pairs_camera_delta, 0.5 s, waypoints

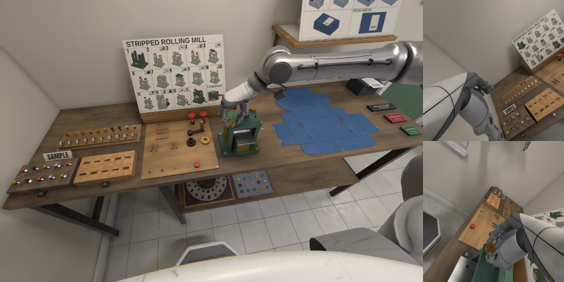R 77 -70 599, 1 63 78, -100 5 -2, 15, tips 16 35 134, 27 67 136, 6 65 135, -11 44 64. L -569 -76 257, 0 62 78, 16 77 -62, 104, tips 9 10 133, 25 -112 135, 6 -113 135, -11 -113 131. Base. Head -9 51. Camera 600, 0 -62 -78

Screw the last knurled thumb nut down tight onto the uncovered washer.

R: position x=+0 y=+3 z=-2 rotation rx=+0.6 ry=+33.5 rz=+42.2 grip=-14 thumb thumb_x=+3 thumb_y=+24 thumb_z=-9 index index_x=-3 index_y=-14 index_z=-5 middle middle_x=+0 middle_y=-9 middle_z=-4 ring ring_x=+0 ring_y=+1 ring_z=-3 | L: position x=+1 y=-1 z=+0 rotation rx=+0.0 ry=-0.1 rz=+0.0 | base forward=+0 left=+0 turn_left=+0.0
